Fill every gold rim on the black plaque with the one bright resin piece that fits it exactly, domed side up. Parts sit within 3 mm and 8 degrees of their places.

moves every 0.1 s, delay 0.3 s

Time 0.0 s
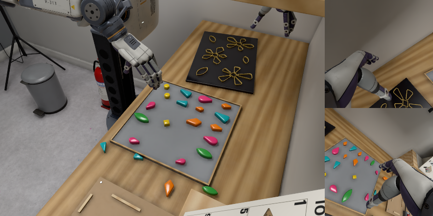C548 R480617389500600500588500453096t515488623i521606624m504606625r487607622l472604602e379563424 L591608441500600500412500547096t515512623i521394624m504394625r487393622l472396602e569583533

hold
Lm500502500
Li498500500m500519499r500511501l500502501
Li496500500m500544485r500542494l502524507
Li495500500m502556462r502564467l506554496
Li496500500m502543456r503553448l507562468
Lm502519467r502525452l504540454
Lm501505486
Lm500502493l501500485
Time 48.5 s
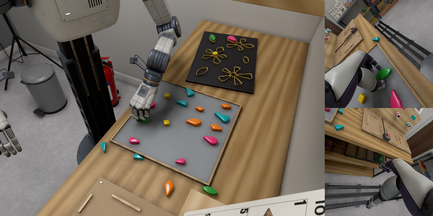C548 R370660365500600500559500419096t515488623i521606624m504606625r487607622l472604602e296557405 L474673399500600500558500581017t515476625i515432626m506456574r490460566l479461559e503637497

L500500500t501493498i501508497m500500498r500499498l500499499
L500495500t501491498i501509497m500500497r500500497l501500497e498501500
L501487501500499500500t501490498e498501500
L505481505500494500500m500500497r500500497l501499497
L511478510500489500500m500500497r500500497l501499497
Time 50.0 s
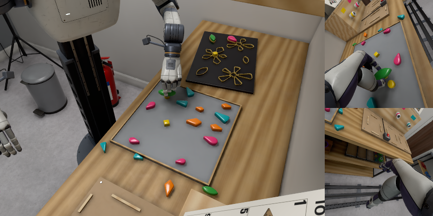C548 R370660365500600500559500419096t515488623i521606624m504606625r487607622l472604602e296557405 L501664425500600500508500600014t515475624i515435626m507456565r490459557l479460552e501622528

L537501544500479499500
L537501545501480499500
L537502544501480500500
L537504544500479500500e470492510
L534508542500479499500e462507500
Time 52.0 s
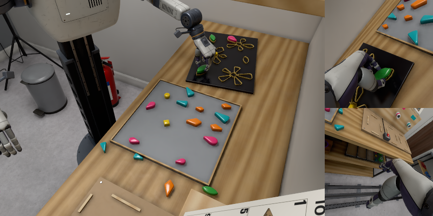C548 R370660365500600500559500419096t515488623i521606624m504606625r487607622l472604602e296557405 L542671470500600500433500574015t515475624i515435626m507455563r490457556l478458551e471609547

L500502500t500493499i501507499
Lt500498500i500502500
Lt500501500i500499500
L500501500t500503500i500497500
Lt500505500i500495500
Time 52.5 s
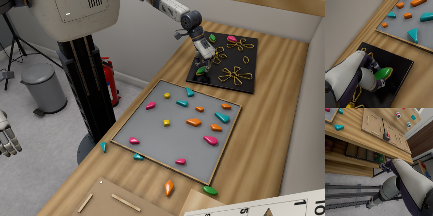C548 R370660365500600500559500419096t515488623i521606624m504606625r487607622l472604602e296557405 L542673470500600500433500574015t515475624i515434626m507455563r490457556l478458551e471609547

Lt500505500i500493500m500501505r500502504l501502502
Lt500502500i500495499m500502507l500501503
Li500498499m500501508r500502507l501502506
Lm500500506r500500504l500501504
L500495500t501499500m500500505r500500503
L500490499500501500500r500500502l500500502
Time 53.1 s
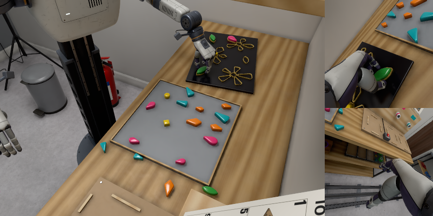C548 R370660365500600500559500419096t515488623i521606624m504606625r487607622l472604602e296557405 L542673470500600500433500574023t514480624i515427626m507456567r490459559l478460553e471610547

L498485493500504500500r500500502
L497483486500508500500t500504500i500496500r500500502
L495485474500512500500r500500502l500500501
L494489462500514500500
L492494453500515500500r500501501l501500501
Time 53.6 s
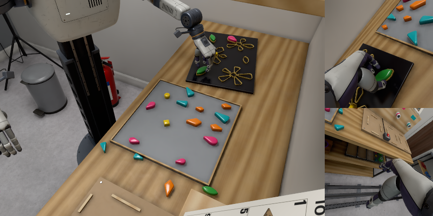C548 R370660365500600500559500419096t515488623i521606624m504606625r487607622l472604602e296557405 L541670469500600500435500576022t515479624i515427625m507457574r490459564l478461558e472608547

L491497449500515500500
L491499448500515500500
L491499448500515500500
L491499448500515500500
L490500447500516500500e536519463
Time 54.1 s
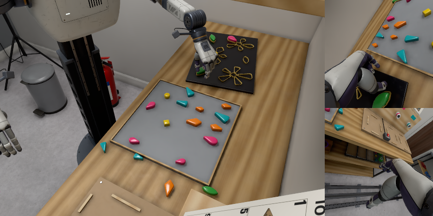C548 R370660365500600500559500419096t515488623i521606624m504606625r487607622l472604602e296557405 L537665449500600500455500589028t515483624i515423625m507457574r490460566l479461559e488612543

L491500448500515500500e531519459
L490500448499515501500e528518456
L490501448499515501500e524517454
L490503448499515500500e520517452
L491506452499515500500e516514453
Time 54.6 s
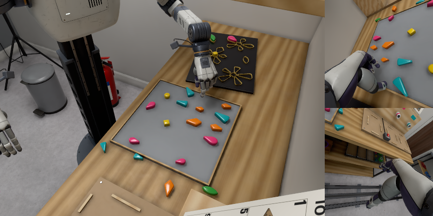C548 R370660365500600500559500419096t515488623i521606624m504606625r487607622l472604602e296557405 L532665423501600501480499598028t515483624i515423625m507457574r490460566l479461559e507621525

L492508458499515500500
L495508469500513500500
L496506480500510500500
L498504491
L499502497
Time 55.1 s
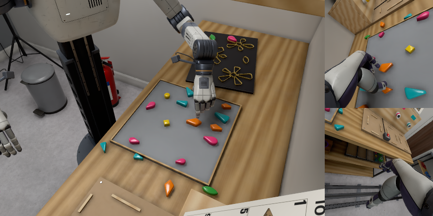C548 R370660365500600500559500419096t515488623i521606624m504606625r487607622l472604602e296557405 L527667398500600501508499600028t515483624i515423625m507457574r490460566l479461559e517629501

L500500500499500500500
hold
hold
L501506500
L501513500t500494500i500504500
